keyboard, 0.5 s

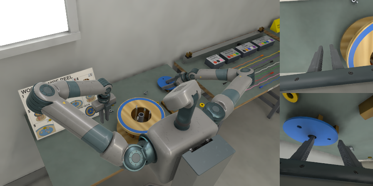R 294 1222 1371, -64 70 30, -42 0 -91, 76. L -118 1091 892, 0 100 0, 78 0 63, 22. Base. Camera 2115, 5 69 72, 100 -8 0

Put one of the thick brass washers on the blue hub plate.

R> a3 r22 s6 q2 x20 L> d13 r3 w18 e2
